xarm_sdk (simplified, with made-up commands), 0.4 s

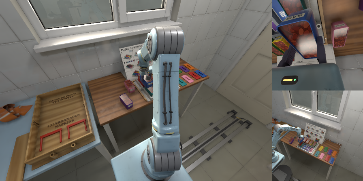R 530 -183 146, 0 1 -100, 2 100 1, 53. Base. Camera 11 147 661, 61 -32 -72, -46 -89 0
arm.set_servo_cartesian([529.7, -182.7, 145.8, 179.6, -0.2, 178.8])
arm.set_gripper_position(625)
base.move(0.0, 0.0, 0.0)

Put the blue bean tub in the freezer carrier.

arm.set_servo_cartesian([494.2, -263.2, 127.5, 179.7, -0.2, 179.3])
arm.set_gripper_position(513)
base.move(0.0, -0.1, 0.0)
